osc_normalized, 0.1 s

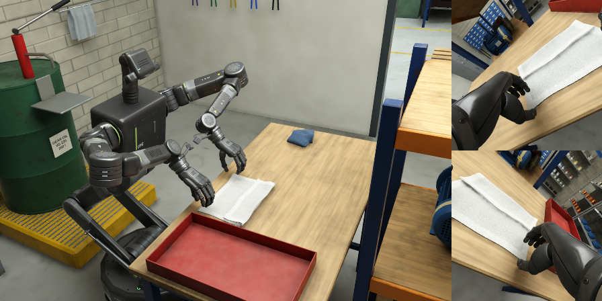R 447 -114 41, 10 0 -99, 99 -1 10, 42, tips 15 18 124, 21 75 125, 4 76 125, -12 76 122, -28 77 110. L 448 112 41, 11 0 -99, -99 1 -11, 42, tips 15 -18 124, 21 -75 125, 4 -75 125, -13 -76 122, -28 -77 109. Base. Camera 1168 -1115 953, -45 74 -50, 87 50 -5

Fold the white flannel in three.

[-0.001, -0.001, -0.046, 0.000, 0.002, -0.006, 0.13, 0.000, 0.000, 0.000, 0.000, 0.000, 0.000, 0.000, 0.000, 0.000, 0.000, 0.000, 0.000, 0.000, 0.000, 0.000, 0.003, 0.000, -0.045, 0.001, 0.002, -0.005, 0.13, 0.000, 0.000, 0.000, 0.000, 0.000, 0.000, 0.000, 0.000, 0.000, 0.000, 0.000, 0.000, 0.000, 0.000, 0.000, 0.000, 0.000, 0.000]
